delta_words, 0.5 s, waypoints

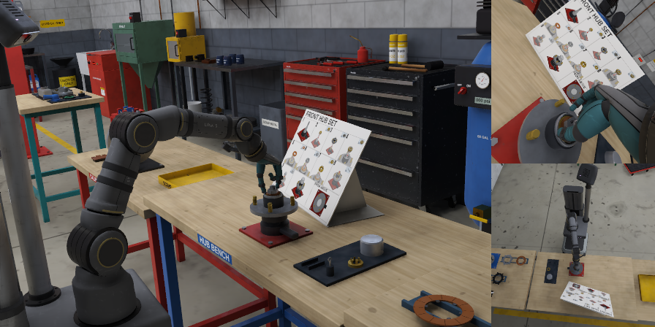R 35 504 1488, 0 100 0, 81 0 58, 23, tips 11 14 105, 13 63 105, 5 37 62. Base. Camera 639, -2 28 96, 100 7 0

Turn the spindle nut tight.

R right 10 near 32 ccw 3 close 2t501502500i500499500m500500499 B500500500
